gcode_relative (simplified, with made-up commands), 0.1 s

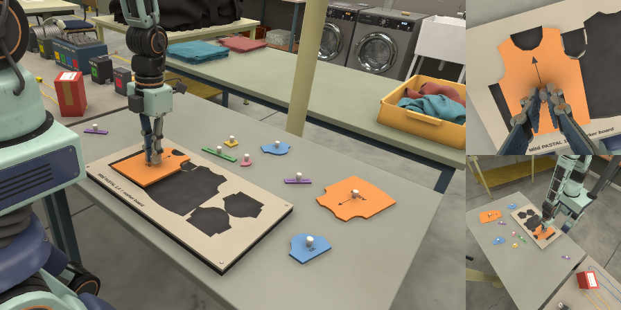R 351 52 37, -4 -4 -100, -1 -100 5, 12. Base. Camera -113 -548 498, 68 51 -52, 63 -77 7

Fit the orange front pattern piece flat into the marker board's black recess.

G91 G1 X-0.8 Y-0.3 Z-2.1 A1.0 B-0.9 C0.0 S0.5
